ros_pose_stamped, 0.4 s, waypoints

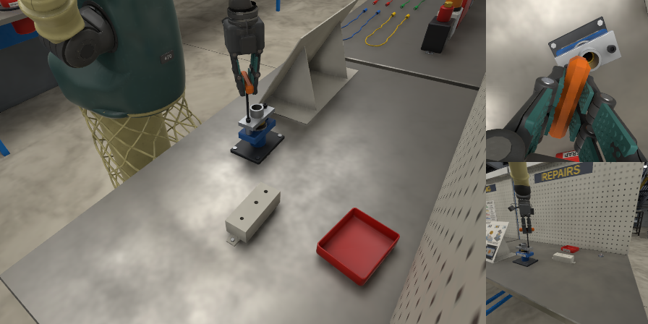R 605 -116 1080, 1 -1 -100, 68 73 0, 17. Base. Camera 1014 -677 1458, -46 58 -67, 82 57 -6
pose: {position: {x: 0.6046, y: -0.1156, z: 1.0803}, orientation: {x: 0.367, y: 0.930, z: -0.004, w: 0.005}}
gripper: {position: 0.0165}
base: {forward: 0.0000, left: 0.0000, turn_left: 0.000}

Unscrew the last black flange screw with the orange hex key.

pose: {position: {x: 0.6050, y: -0.1152, z: 1.0771}, orientation: {x: -0.091, y: 0.996, z: -0.002, w: -0.002}}
gripper: {position: 0.0000}
